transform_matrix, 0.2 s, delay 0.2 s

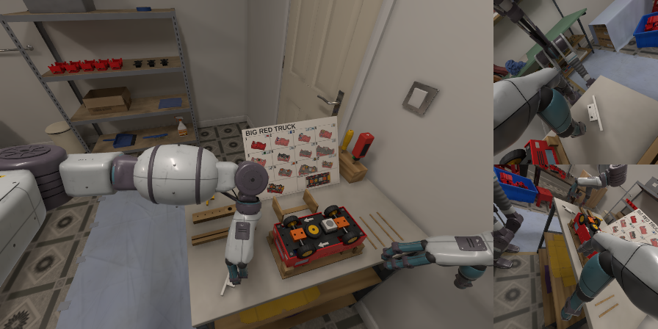R 406 -452 117, 0 0 -100, 34 94 0, 119, tips 18 -19 150, 31 140 150, 6 144 153. L 433 27 93, 0 -2 -100, 100 -6 0, 41, tips 22 -16 153, 21 -100 154, 8 -55 93. Base. Camera 194 2 664, 76 2 -66, 2 -100 0
right matrix: -0.941 0.339 -0.001 0.406 0.339 0.941 -0.002 -0.452 0.001 -0.003 -1.000 0.117; gripper: 0.119; thumb: 0.018 -0.019 0.150; index: 0.031 0.140 0.150; middle: 0.006 0.144 0.153
left matrix: 0.062 0.998 -0.001 0.433 0.998 -0.062 -0.016 0.027 -0.016 0.000 -1.000 0.093; gripper: 0.041; thumb: 0.022 -0.016 0.153; index: 0.021 -0.100 0.154; middle: 0.008 -0.055 0.093
base: 0.000 0.000 0.000

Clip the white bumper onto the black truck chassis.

right matrix: -0.941 0.339 -0.001 0.406 0.339 0.941 -0.002 -0.452 0.000 -0.002 -1.000 0.118; index: 0.031 0.141 0.149
left matrix: 0.279 0.960 0.005 0.426 0.960 -0.279 0.006 0.043 0.007 0.003 -1.000 0.057; index: 0.021 -0.101 0.154; middle: 0.008 -0.054 0.092
